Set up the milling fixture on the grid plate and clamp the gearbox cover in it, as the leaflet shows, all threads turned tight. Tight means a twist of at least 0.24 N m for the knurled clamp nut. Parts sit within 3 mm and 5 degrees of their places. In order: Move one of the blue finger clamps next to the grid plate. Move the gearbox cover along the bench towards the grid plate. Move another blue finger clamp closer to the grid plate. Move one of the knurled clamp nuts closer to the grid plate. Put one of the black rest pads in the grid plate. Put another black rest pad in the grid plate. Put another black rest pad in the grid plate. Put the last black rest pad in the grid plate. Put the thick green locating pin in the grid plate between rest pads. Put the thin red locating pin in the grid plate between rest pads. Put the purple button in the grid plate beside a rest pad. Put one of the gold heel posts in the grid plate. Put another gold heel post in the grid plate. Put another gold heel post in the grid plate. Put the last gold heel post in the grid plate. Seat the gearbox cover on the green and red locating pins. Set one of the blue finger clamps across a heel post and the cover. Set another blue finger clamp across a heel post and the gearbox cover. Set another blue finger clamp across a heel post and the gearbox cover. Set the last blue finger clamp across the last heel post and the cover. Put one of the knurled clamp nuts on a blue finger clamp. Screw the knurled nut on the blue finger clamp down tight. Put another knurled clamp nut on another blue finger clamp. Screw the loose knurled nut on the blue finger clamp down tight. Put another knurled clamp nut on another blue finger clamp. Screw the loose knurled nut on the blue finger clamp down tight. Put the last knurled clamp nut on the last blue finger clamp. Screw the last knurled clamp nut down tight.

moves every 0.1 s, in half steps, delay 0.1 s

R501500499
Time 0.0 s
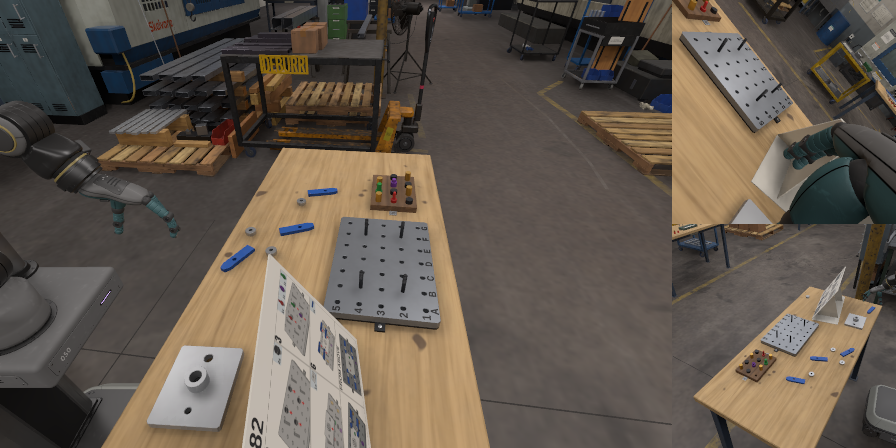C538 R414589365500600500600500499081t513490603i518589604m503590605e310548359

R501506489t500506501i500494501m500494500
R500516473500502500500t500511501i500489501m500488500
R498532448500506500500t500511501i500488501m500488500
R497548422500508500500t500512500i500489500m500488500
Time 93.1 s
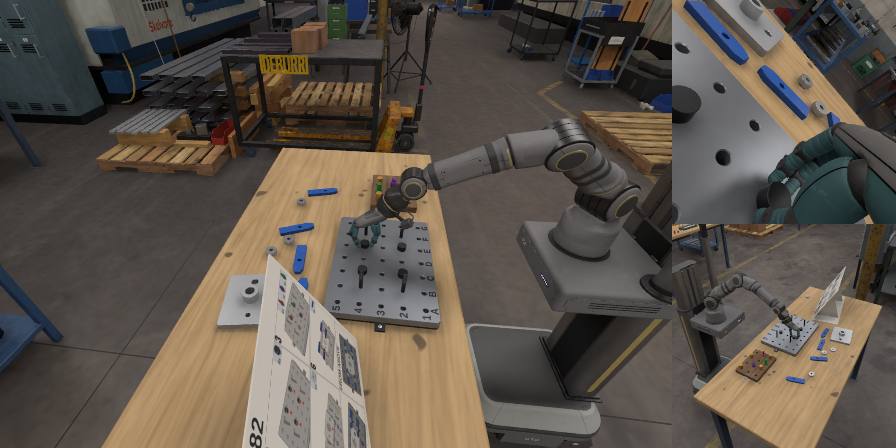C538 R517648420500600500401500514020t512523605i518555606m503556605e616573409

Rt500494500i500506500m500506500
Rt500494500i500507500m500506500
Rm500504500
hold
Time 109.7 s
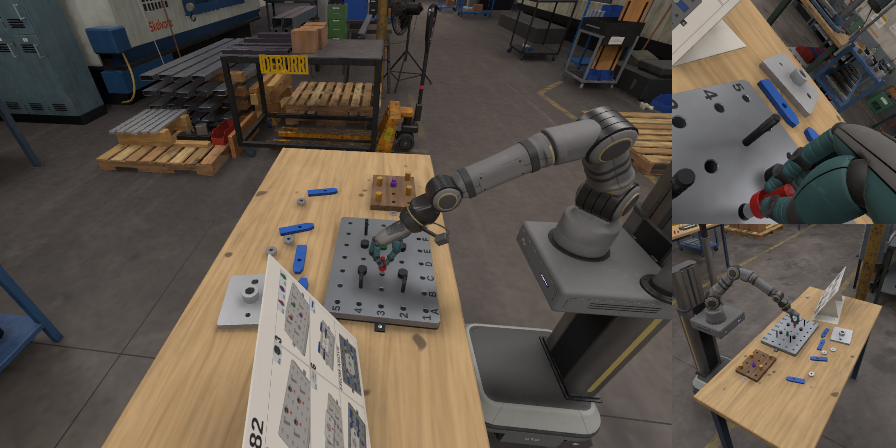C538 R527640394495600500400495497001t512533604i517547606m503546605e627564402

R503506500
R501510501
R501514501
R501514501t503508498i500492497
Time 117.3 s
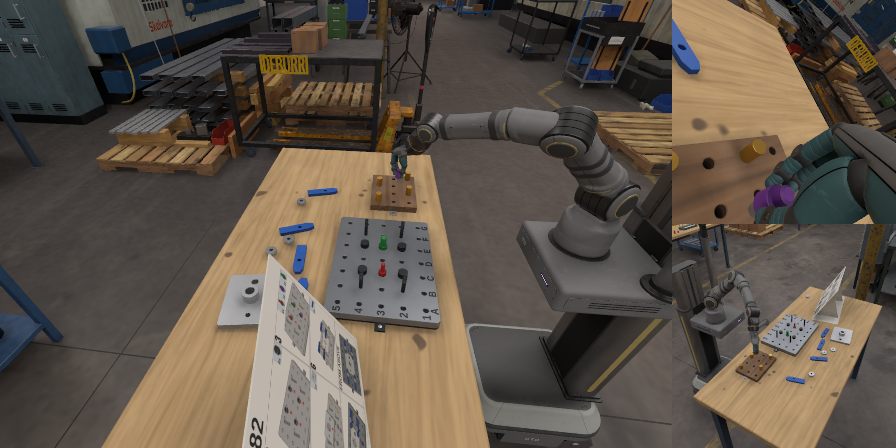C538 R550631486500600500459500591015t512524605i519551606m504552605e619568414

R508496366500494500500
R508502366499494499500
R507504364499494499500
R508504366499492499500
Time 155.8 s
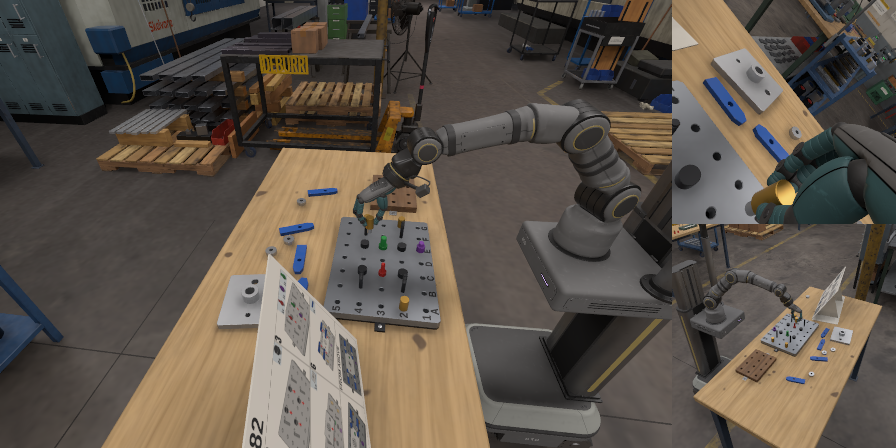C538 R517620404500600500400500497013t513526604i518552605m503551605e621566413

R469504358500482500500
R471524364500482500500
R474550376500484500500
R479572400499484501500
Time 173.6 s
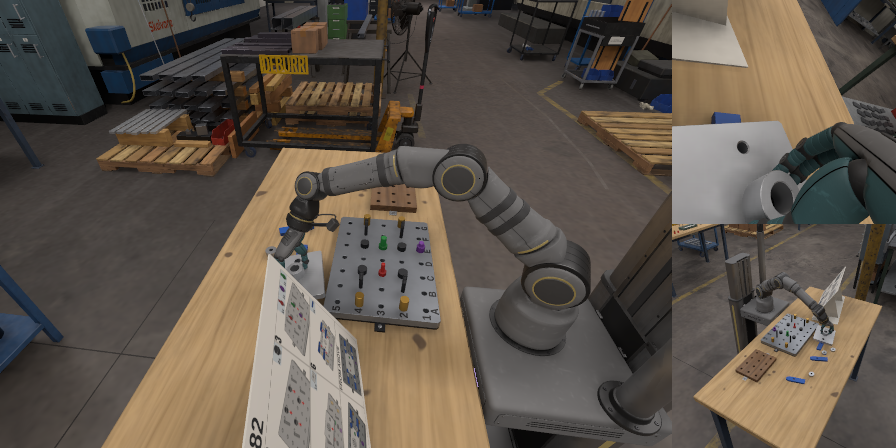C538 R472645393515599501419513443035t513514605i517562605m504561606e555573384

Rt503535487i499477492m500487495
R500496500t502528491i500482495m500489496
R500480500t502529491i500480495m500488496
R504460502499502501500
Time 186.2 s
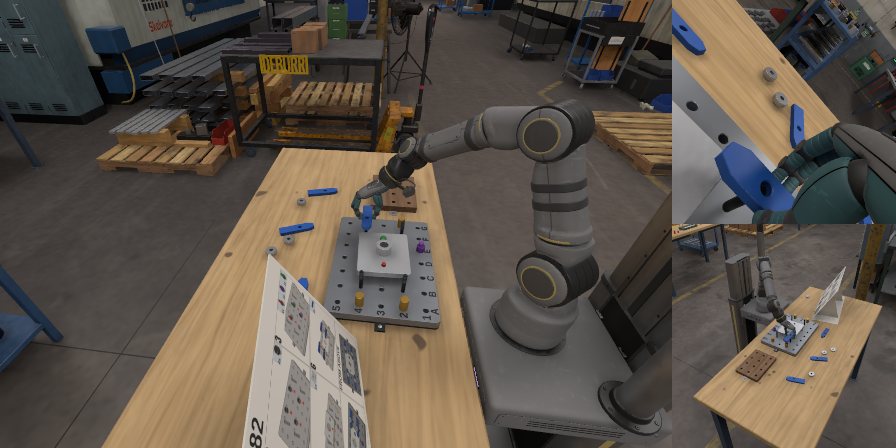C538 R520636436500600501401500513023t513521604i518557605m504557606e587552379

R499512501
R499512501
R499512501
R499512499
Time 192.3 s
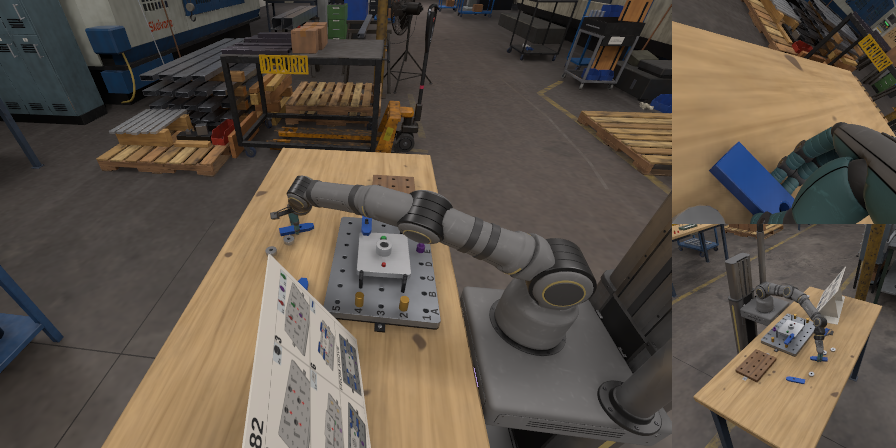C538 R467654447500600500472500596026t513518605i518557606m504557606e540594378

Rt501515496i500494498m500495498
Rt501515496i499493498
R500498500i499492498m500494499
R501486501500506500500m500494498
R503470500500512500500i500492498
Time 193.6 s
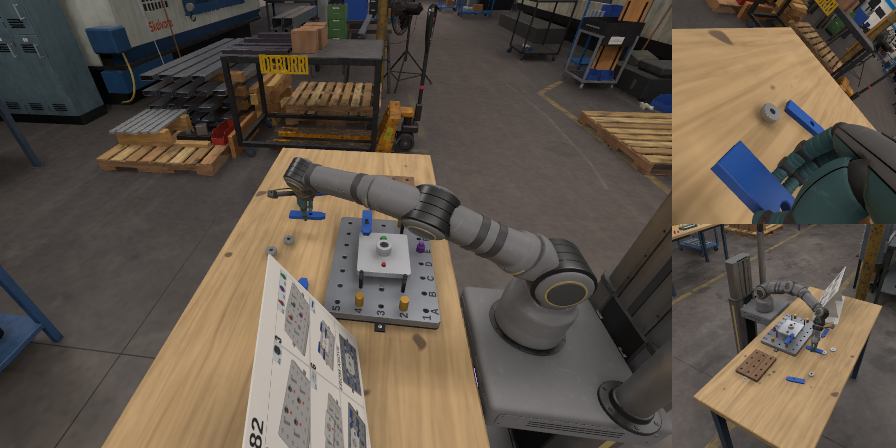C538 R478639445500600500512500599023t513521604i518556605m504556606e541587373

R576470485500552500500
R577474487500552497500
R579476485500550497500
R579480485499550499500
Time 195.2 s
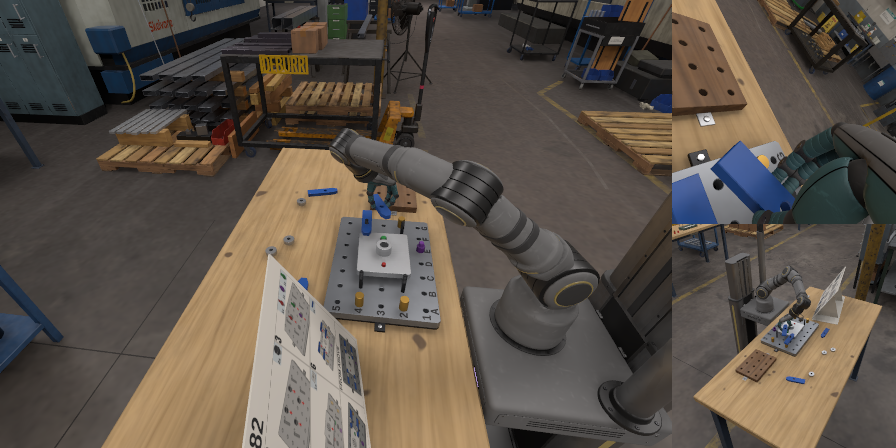C538 R530625435499600500596500526023t513521604i518556605m504556606e550570362

R570518488500550500500
R556532490500546500500
R537538493499536499500
R519538497499524499500
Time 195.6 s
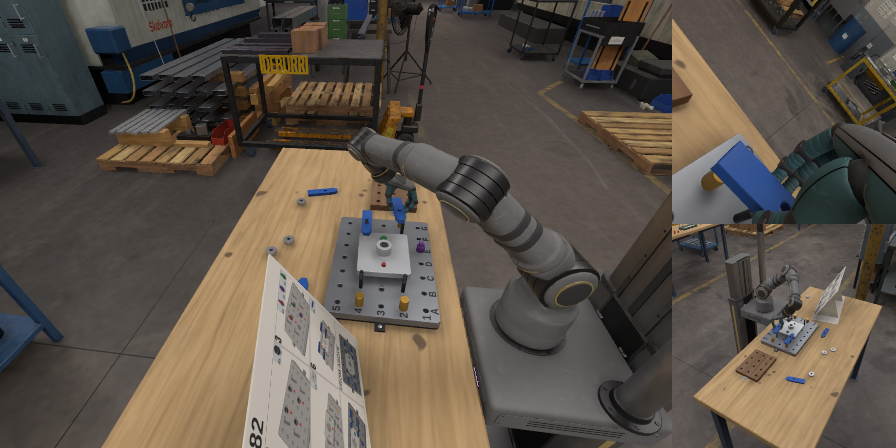C538 R542628433499600500600501498023t513521604i518557605m504556606e551569362

R507526499
hold
hold
hold
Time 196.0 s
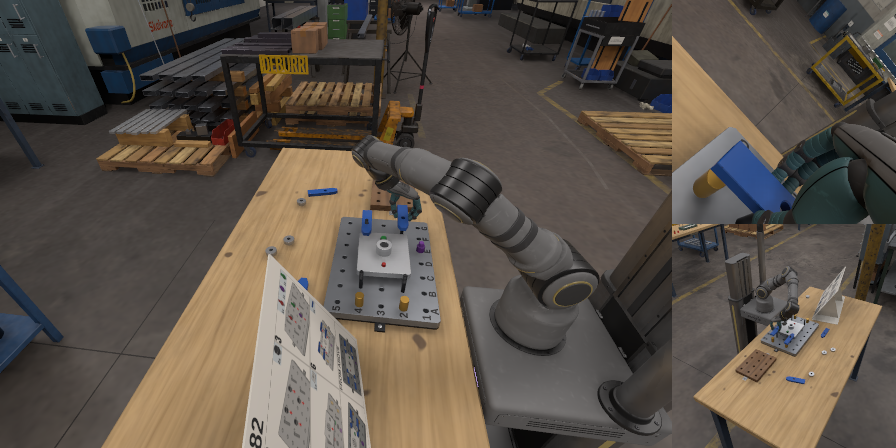C538 R544633433500600500599500487023t513521604i518556605m504556606e550571363

hold
R501498501
R503498500
R504500502
R503504500500498500500
R503510500
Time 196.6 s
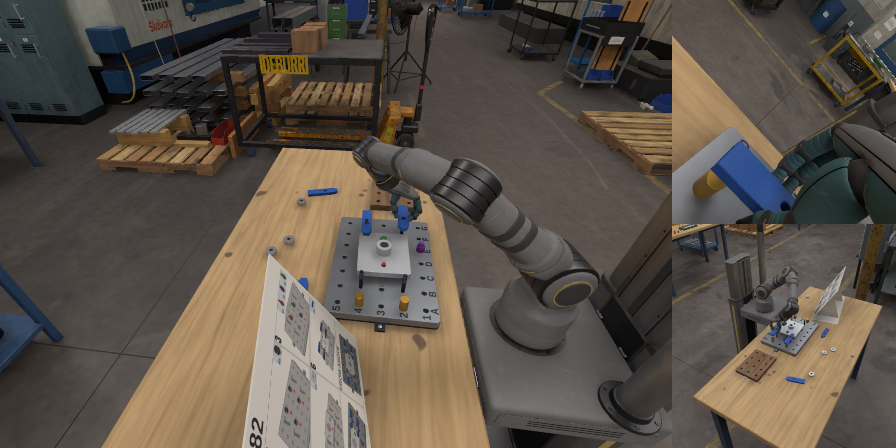C538 R545633433500600500599500487023t513521604i518556605m504556606e550571363

R500512500
R500512500
R500512500
R500512500
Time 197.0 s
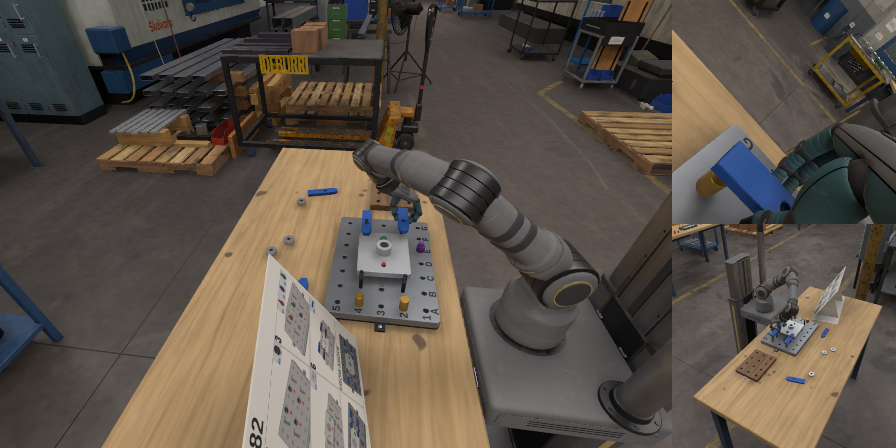C538 R545636433500600500599500488023t513521604i518556605m504556606e549571363

R500514500
R500514500
R500512500
R500512500t500512497
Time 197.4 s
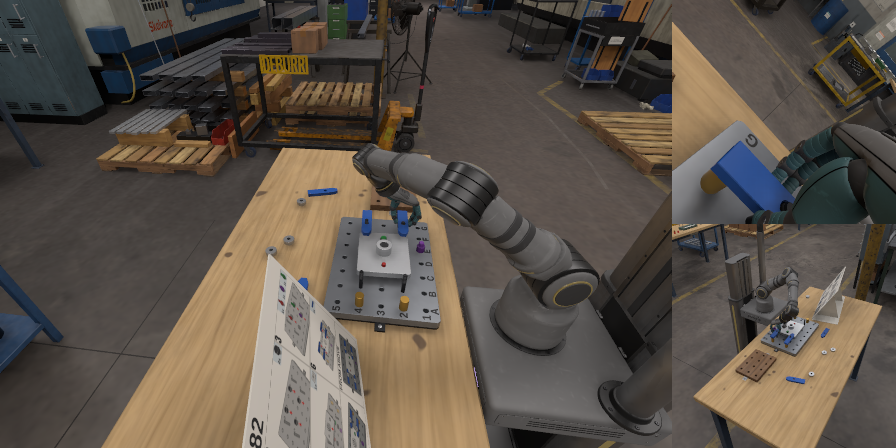C538 R545638433500600500599500488023t513521604i518556605m504556606e549572363

R500510500t500506499i500496499m500497499
Rt500499500i500501500m500501500
hold
Rt500499500i500502500m500502500
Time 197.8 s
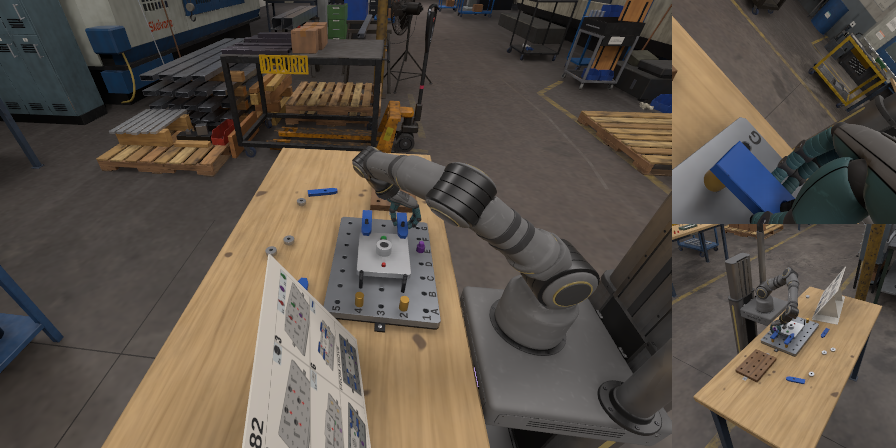C538 R545640433500600500599500488026t513519604i518557605m504557606e548573364

Rt500498500i500502500m500502500
Rt500497500i500504500m500504500
Rt500492500i500508500m500509500
Rt500494500
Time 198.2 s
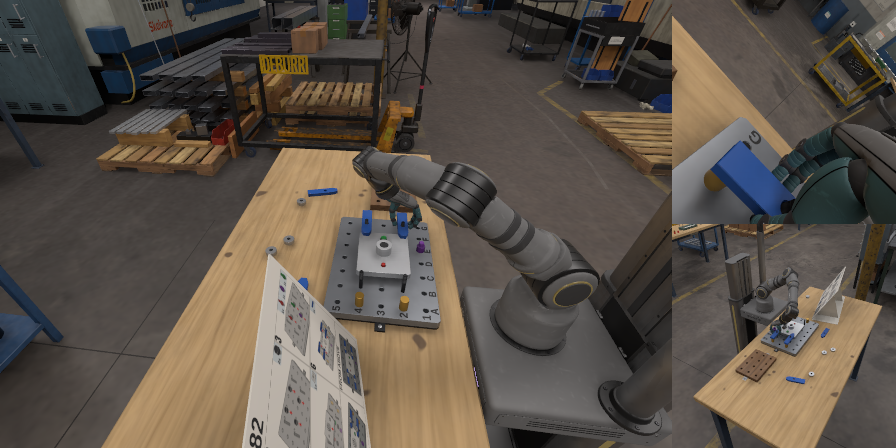C538 R545640433500600500599500488031t513517604i518561605m504561606e548573364

Ri500505500
hold
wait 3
R500478500
R500456500
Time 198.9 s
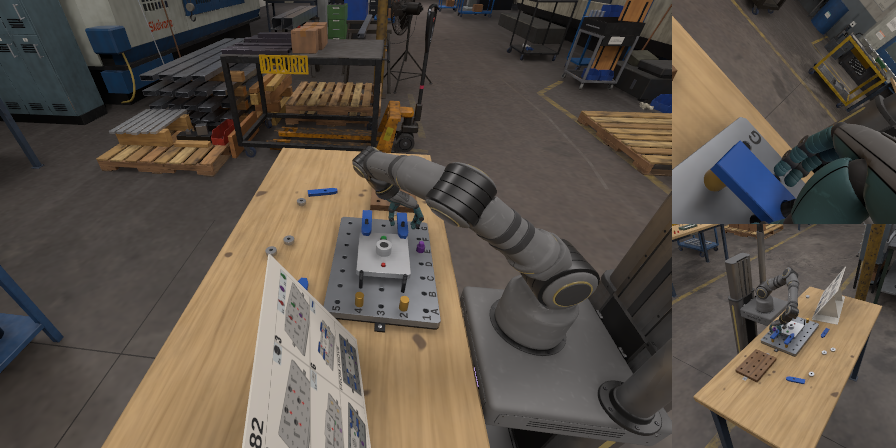C538 R545640433500600500599500488043t513511604i518567605m504568606e548573364

R500438500
R500438500
R499456501
hold
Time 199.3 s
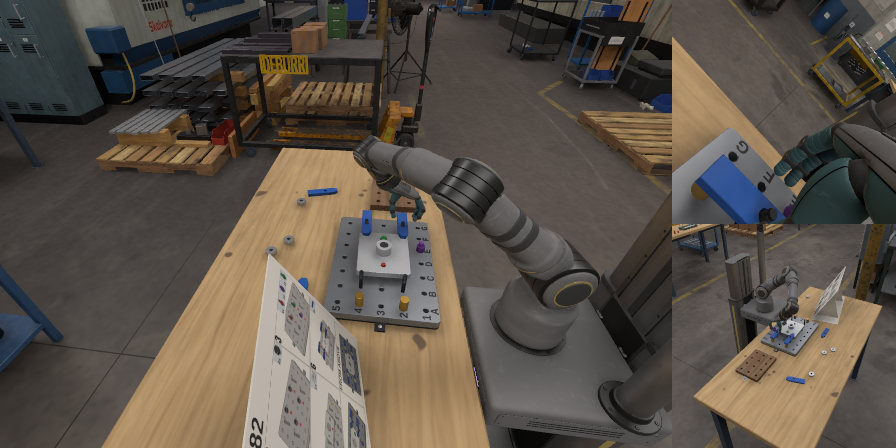C538 R545632433500600500599500488043t513511604i518567605m504568606e550570363

hold
R501498501
hold
hold
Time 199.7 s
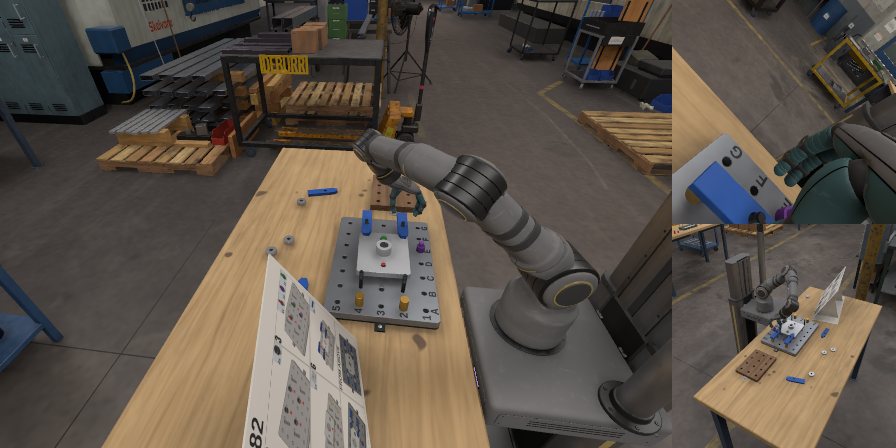C538 R545629433500600500599500488043t513511604i518567605m504568606e551569363

B500498500
B500491500
B500481500
B499470500
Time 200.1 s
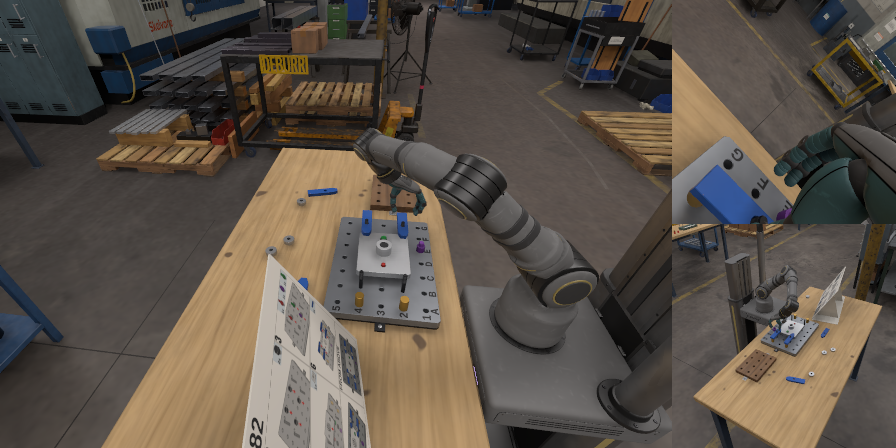C538 R545629434500600500599500488043t513511604i518567605m504568606e551569364

B499461500
B499453500
B500446501
B499439501
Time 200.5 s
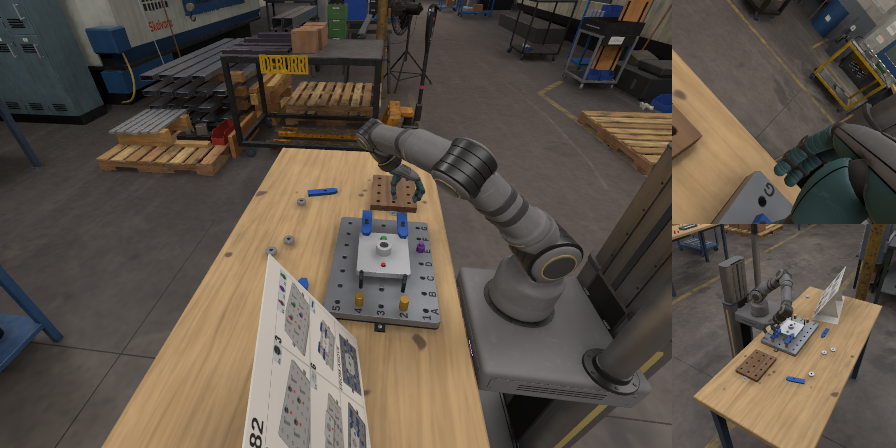C538 R548629452500600500599500488043t513511604i518567605m504568606e554569380

B499434500
R500500503 B499431500
B499430500
B499430501
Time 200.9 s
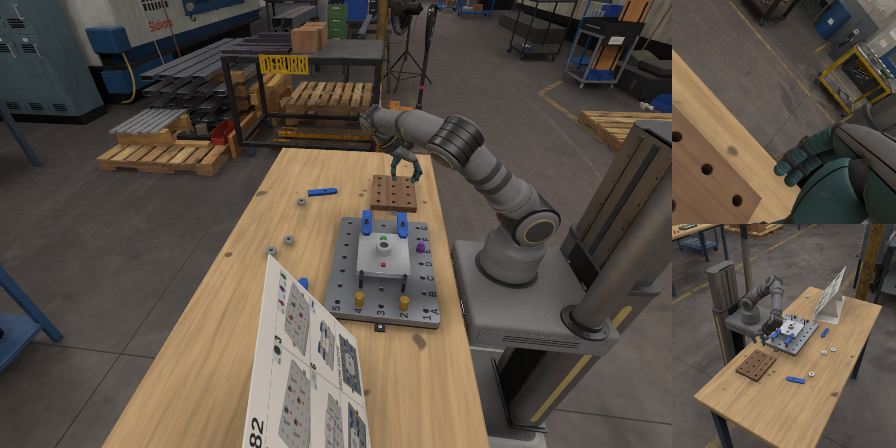C538 R552629480500600500599500488043t513511604i518567605m504568606e558569406

B499431501
B499433500
B499438500
B499444500
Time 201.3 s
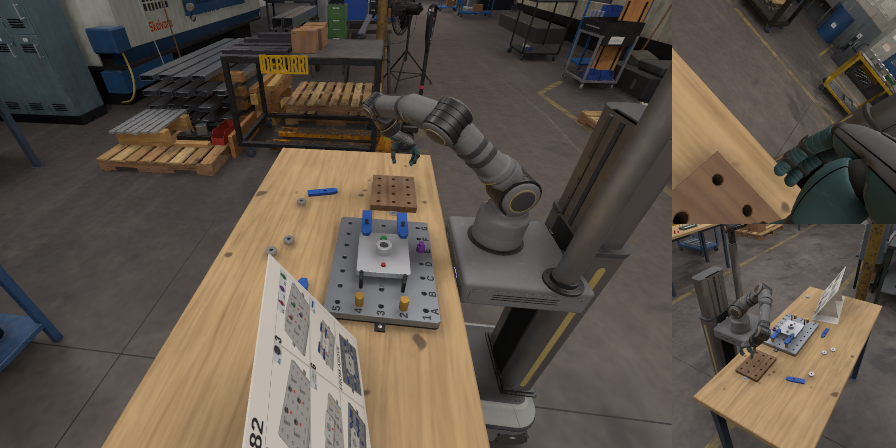C538 R557629511500600500599500488043t513511604i518567605m504568606e563569442

B499451500
B500459500
B500468501
B500478500
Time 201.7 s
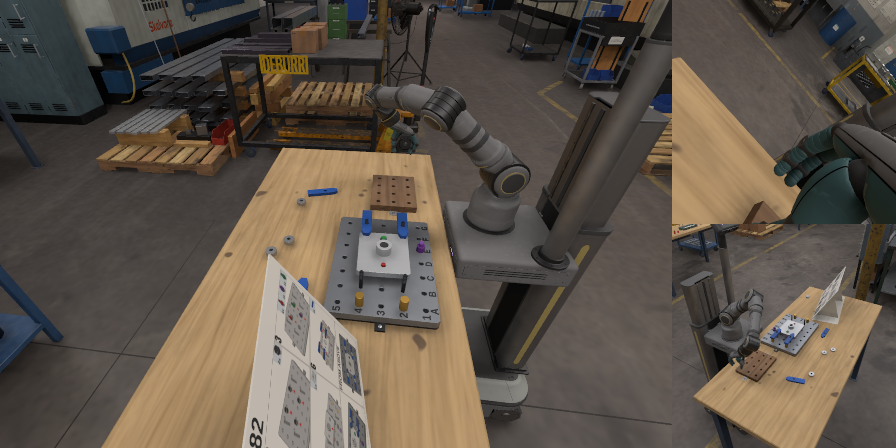C538 R559629528500600500599500489043t513511604i518567605m504568606e565569456

B499488500
hold
hold
hold
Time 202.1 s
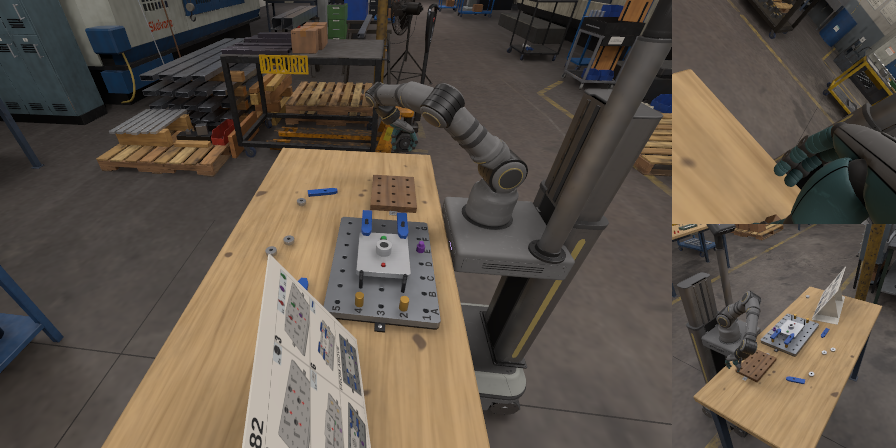C538 R560629532500600500599500489043t513511604i518567605m504568606e566569462

hold
hold
R489502497500492500500
R476504489500484500500
R458508481500472500500
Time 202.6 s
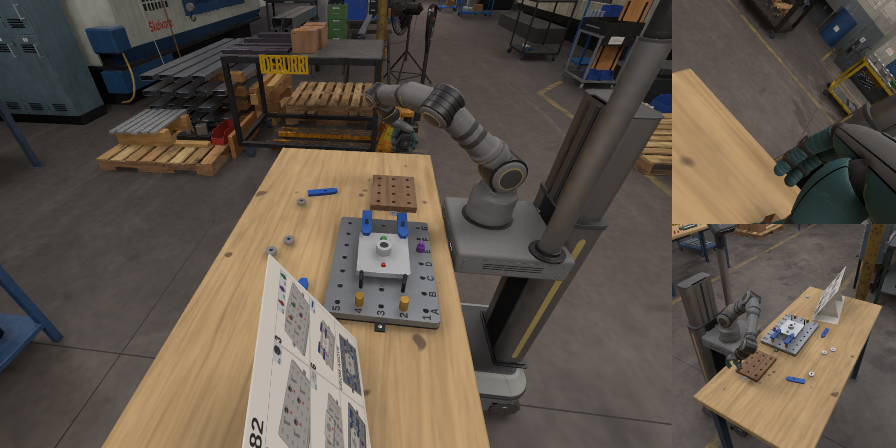C538 R559629531500600500600500491043t513511604i518567605m504568606e566569461

R446510476500464500500
R435512473500456500500
R429512470500452500500
R428514468500450500500
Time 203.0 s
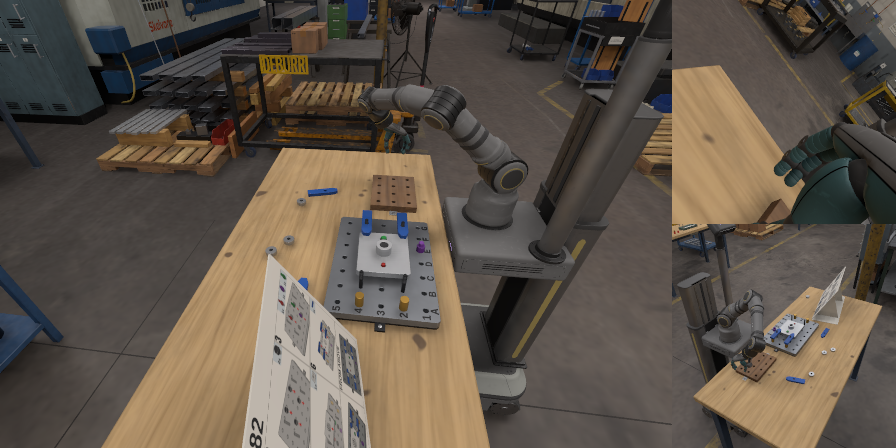C538 R552631528500600500600500508043t513511604i518567605m504568606e566569458

R427514467500450500500
R428514468500450500500
R426514469500450500500
R426514469500450500500
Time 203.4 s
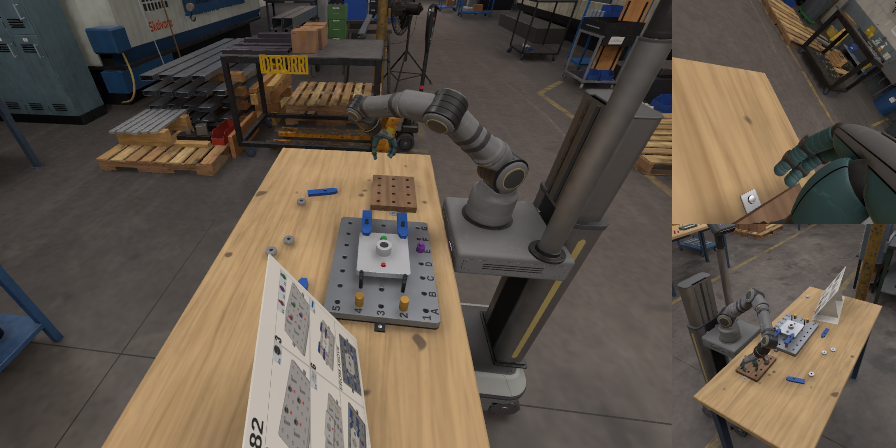C538 R540633523500600500593500536043t513511604i518567605m504568606e566570453

R426514469500450500500
R428514468499450501500
R428514468499450501500
R428512468501450501500
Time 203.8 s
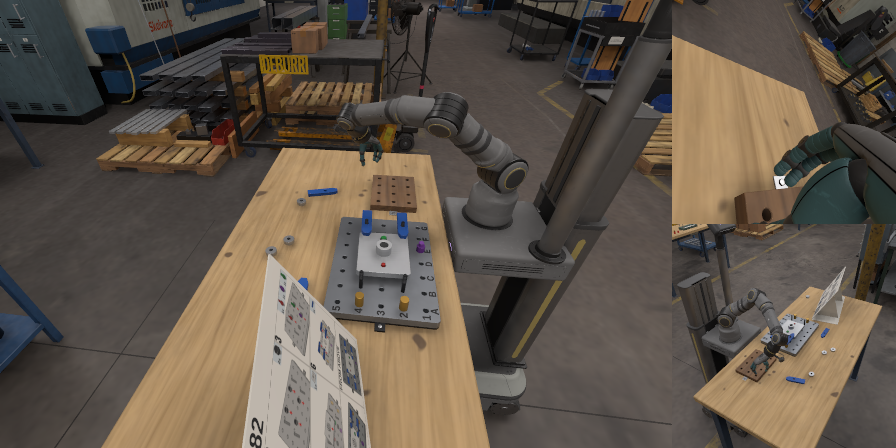C538 R527635517501600500579500562043t513511604i518567605m504568606e565571449

R428514468501450501500
R428514468501452501500
R428514468500450500500
R426514469500450500500
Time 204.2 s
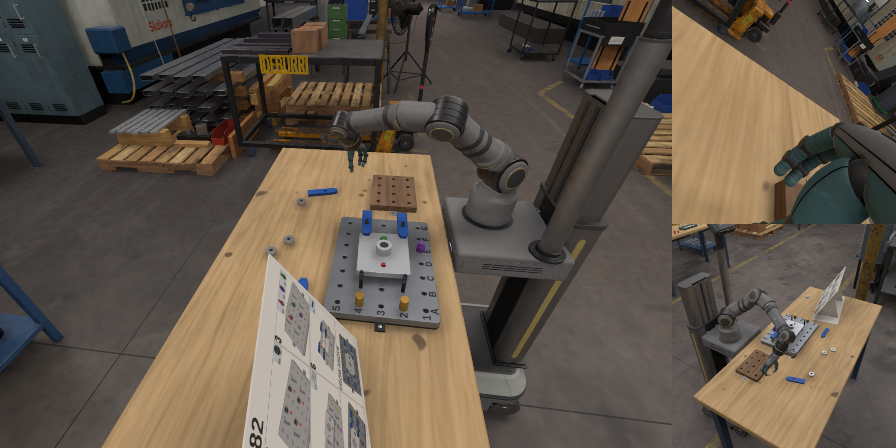C538 R515638512500600500558500582043t513511604i518567605m504568606e565572446

R429514470500450500500
R428516471499450501500
R429518470499450501500
R429520470499450501500
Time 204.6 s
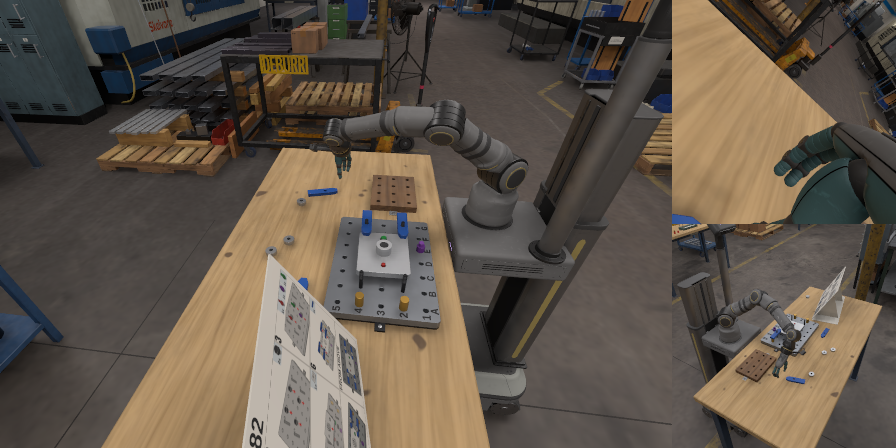C538 R503640507500600500532500595043t513511604i518567605m504568606e564574444

R431522471500452500500
R435528473500452500500
R442532474501456501500
R458534481500464503500
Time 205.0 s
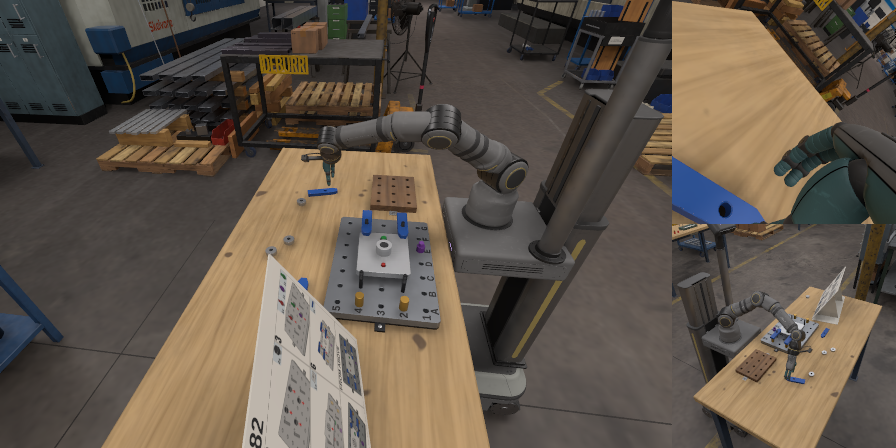C538 R491644501501600500504500600043t513511604i518567605m504568606e562576445

R474532489499474501500
R489522497
hold
hold
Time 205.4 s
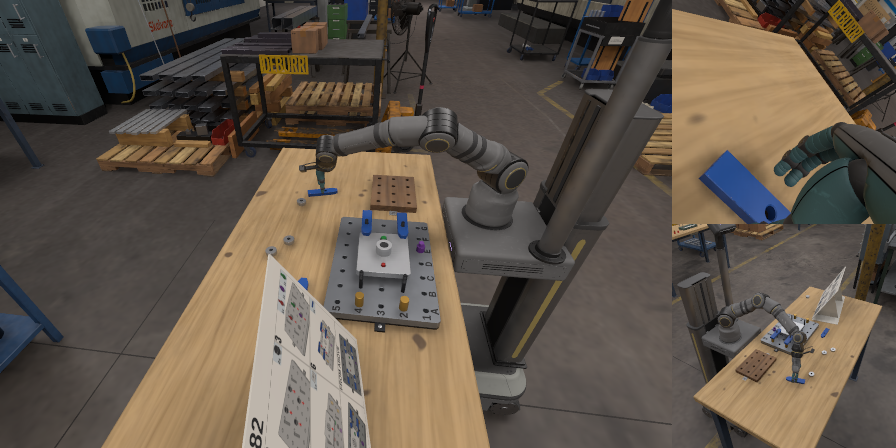C538 R486649499500600500487500599043t513511604i518567605m504568606e561578445

hold
hold
R500508503
R500516503501498501500
R500522503
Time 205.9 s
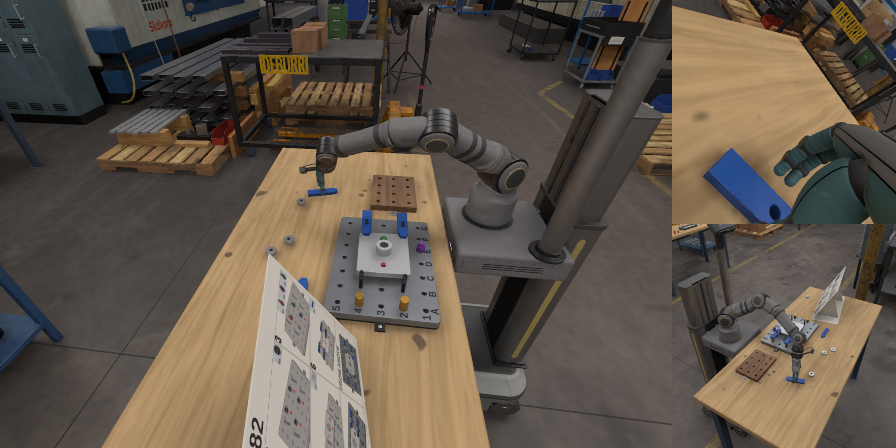C538 R486651499500600500486500599043t513511604i518567605m504568606e561578445

R501522501
R501514501
hold
hold
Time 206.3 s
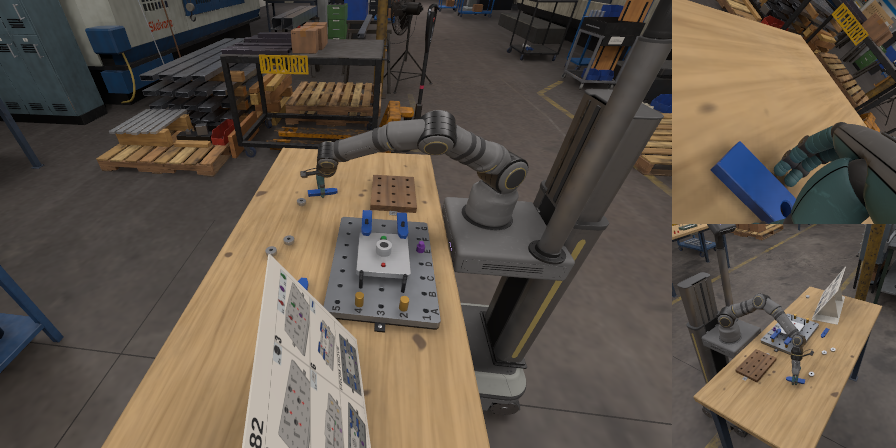C538 R486654499500600500485499599043t513511604i518567605m504567606e560579444

Rt500503500i500497500m500497500
Rt500506500i500495500m500495500
Ri500495500m500495500
Rt500505500i500495500m500494500
Rt500504500i500495500m500494500
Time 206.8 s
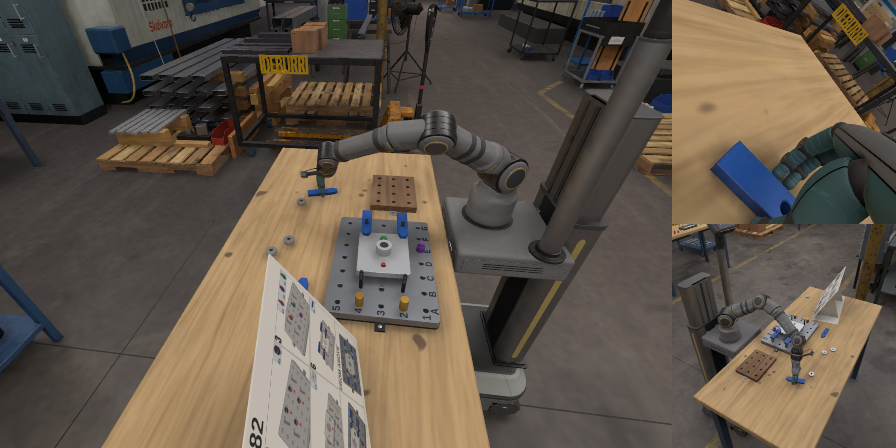C538 R486654499500600501485499599033t513517604i518561605m504562606e560579444

Rt500504500i500495500m500495500
Rt500504500i500495500m500494500
Rt500504500i500497500m500494500
Rt500501500i500499500m500499500
Rt500506499i500496499m500499499
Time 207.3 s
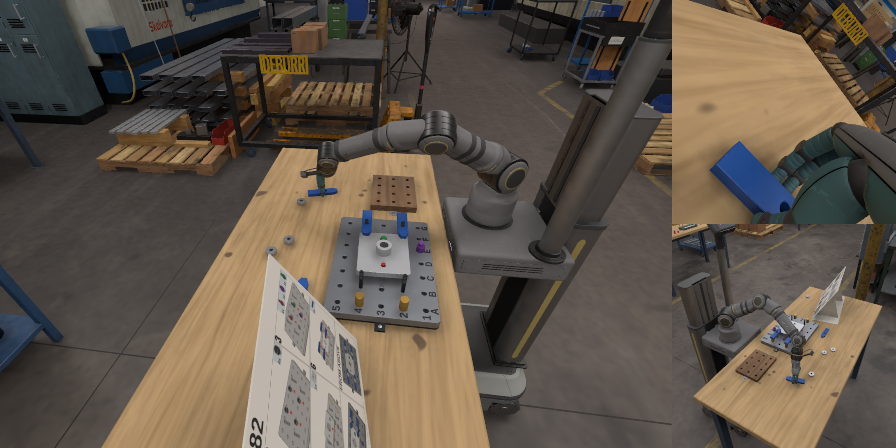C538 R486654499500600500485500599025t513519605i518557606m504557606e560579444

Rt501512497i500493498m500498498
Rt501515496i500491497m500496498
R500498503
R501480499500496500500i499490498m500494499
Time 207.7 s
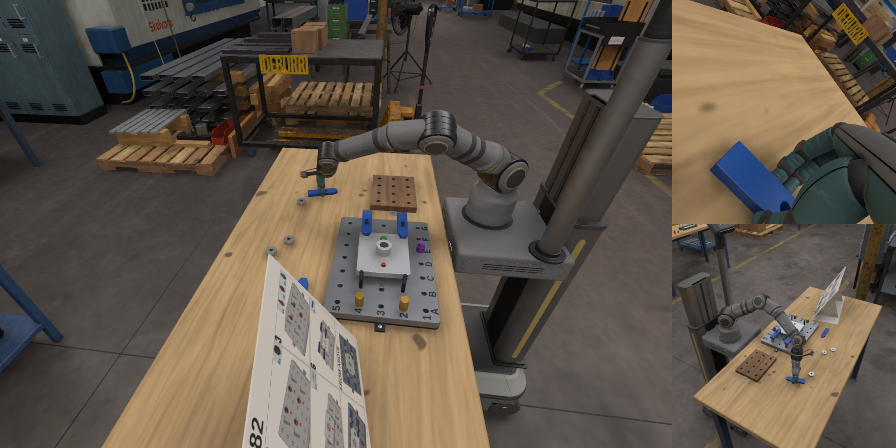C538 R486654499500600500485500599023t513520604i518556605m504557605e560579444

R505460490500490500500
R516438464500482500500
R527428435500474500500
R539432406500468500500
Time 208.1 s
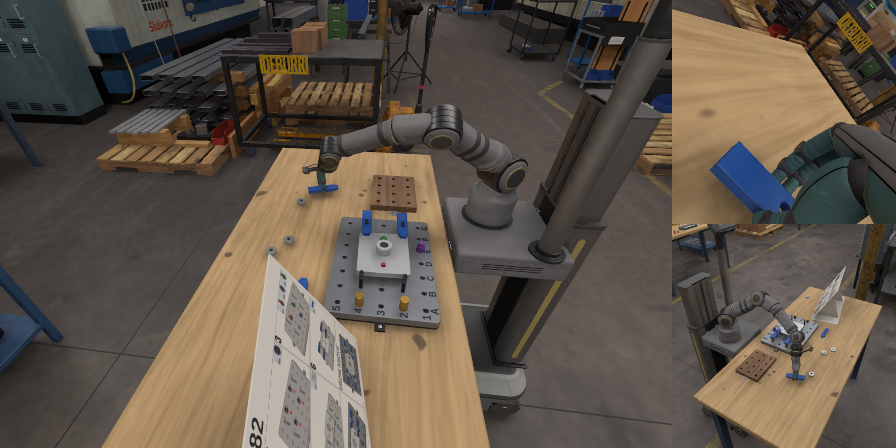C538 R488646494499600500477500597023t513520604i518556606m504556606e566572442

R548444389500464500500
R553458379499464499500
R554468375499464499500
R553472374499464499500
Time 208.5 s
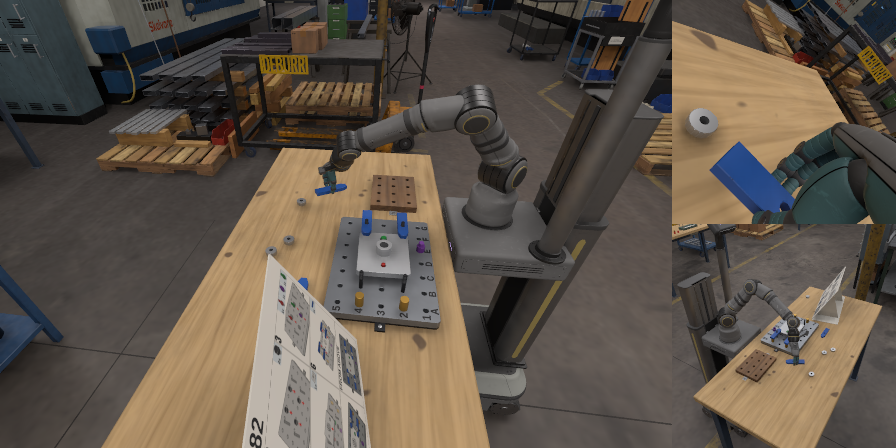C538 R495639477499600500460499592023t513520604i518556606m504556606e577563437

R553476371500464500500
R553476371501462499500
R553476371500462497500
R553476374499462499500
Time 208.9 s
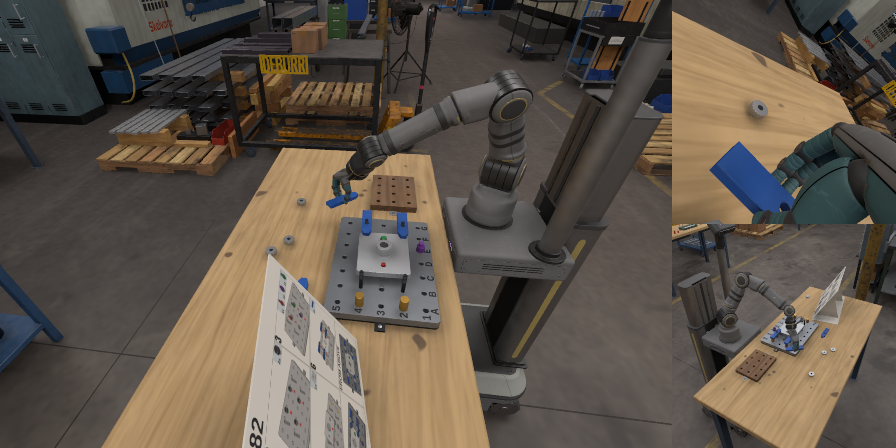C538 R504635456499600501441499581023t513520604i518556606m504556606e591555435

R553476374499464499500
R553476374499464499500
R554476372500464500500
R554476372500464500500
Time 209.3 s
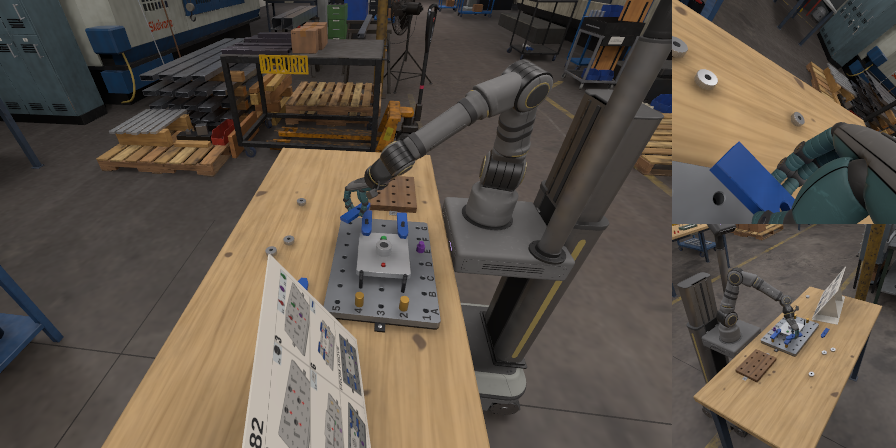C538 R514630432500600500424499565023t513520604i518556606m504556606e603550440

R553476374500464500500
R553476374499462499500
R553476374499462499500
R553478374499462499500
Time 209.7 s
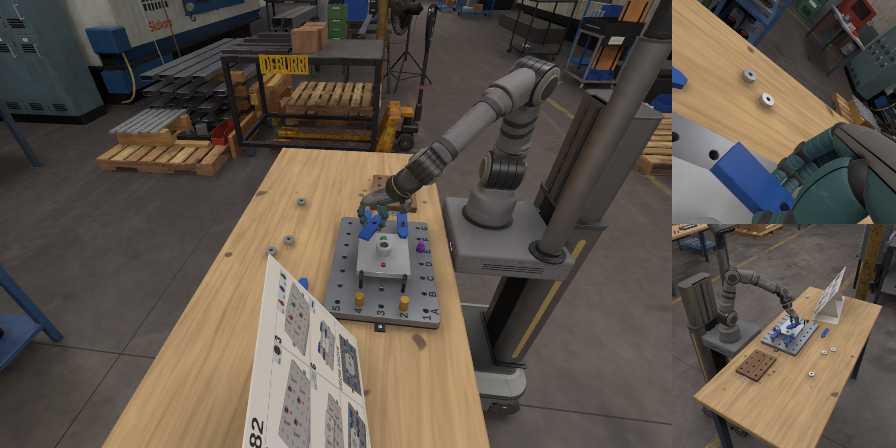C538 R522627413499600500413499549023t513520604i518556606m504556606e606549441

R552480372500464500500
R553488371500464500500
R551500375500464500500e513512458
R545518395499466499500
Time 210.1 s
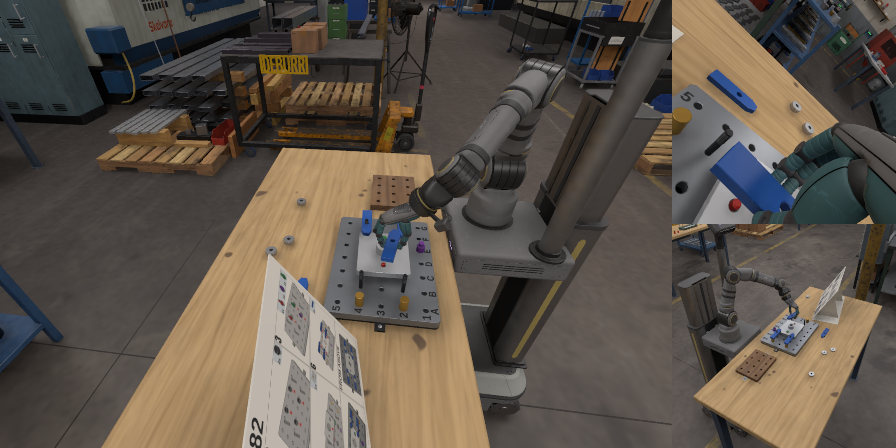C538 R531625391499600501404499530023t513520604i518556606m504556606e608550439

R535534420499472499500
R521544451499480499500
R511542476499488499500
R502530493
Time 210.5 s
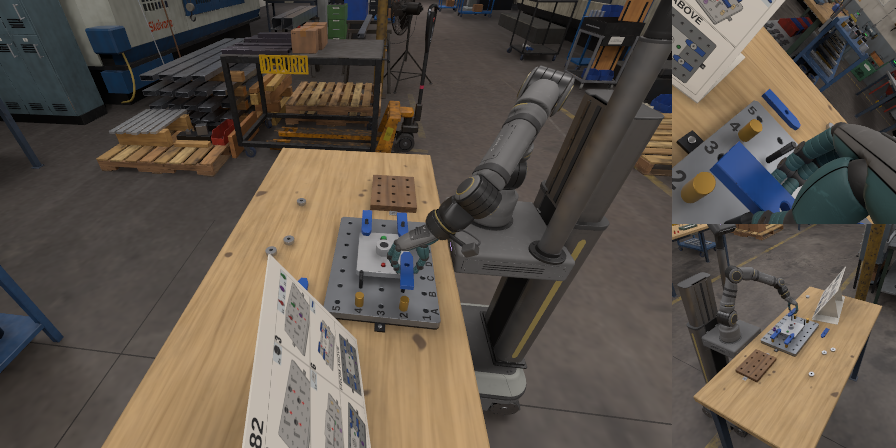C538 R536630378500600501401500515023t513520604i518556606m504556606e610552432

R500514500
R499502501499498501500
R500498503
hold
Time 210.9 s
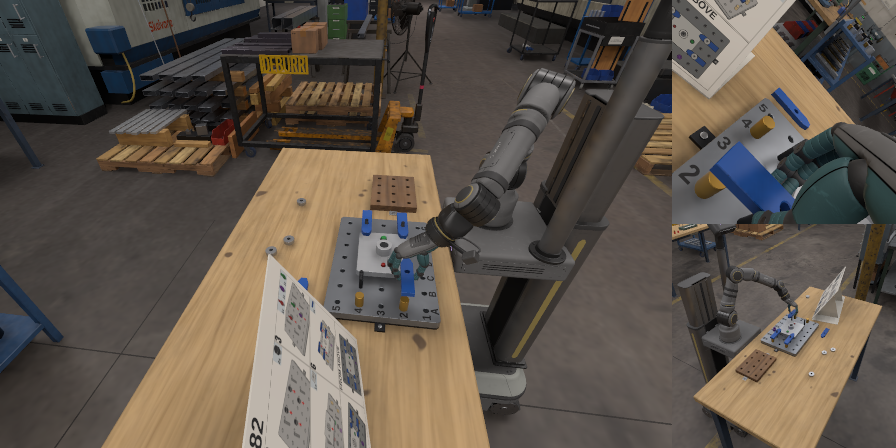C538 R536634377500600500401500513023t513520604i518556606m504556606e609553430

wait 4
R498496504
hold
hold
hold
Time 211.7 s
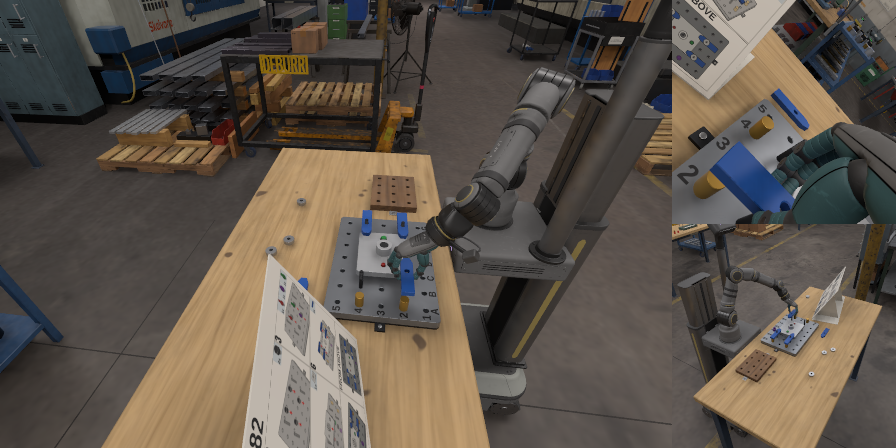C538 R536633377500600500401500512023t513520604i518556606m504556606e609553431

R499498501
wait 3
R497498503
R497500503
R497504503
R499508501
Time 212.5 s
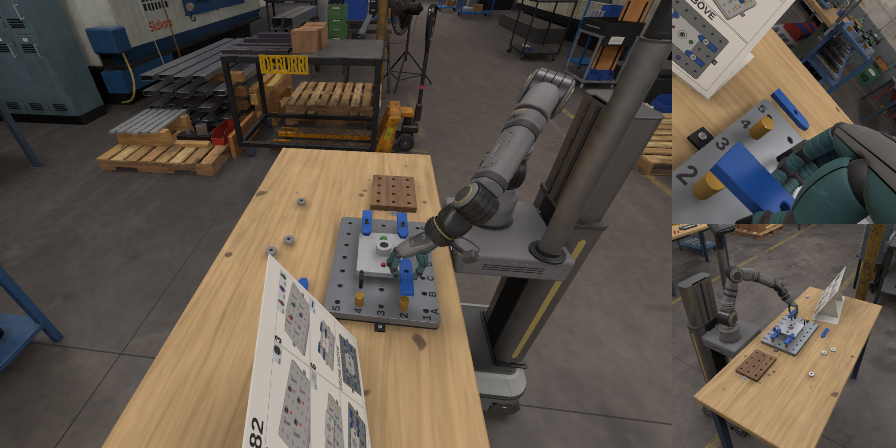C538 R536634377500600500401500512023t513520604i518556606m504556606e609553430

R499512501
R499512501
R500512503
R500512503
